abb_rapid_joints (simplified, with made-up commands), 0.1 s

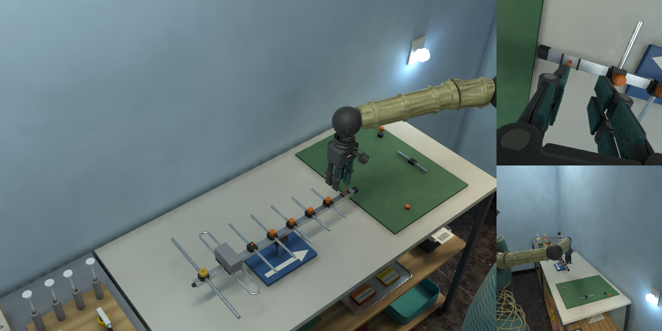R joints 110 48 71 105 -78 -82 -114, 734 -212 979, 1 0 -100, 19 98 1, 35. Torso joints 596. Base. Camera 51 966 2231, 50 -55 -67, -74 -67 0
MoveAbsJ [110.2,47.6,71.0,105.4,-78.4,-82.3,-114.1], v10, fine, tool0;
g_MoveTo 35.2;
Set_torso [596.3];
Set_base [0.0,0.0,0.0];

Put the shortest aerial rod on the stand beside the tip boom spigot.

MoveAbsJ [110.3,52.6,70.2,106.3,-79.7,-83.2,-117.4], v400, fine, tool0;
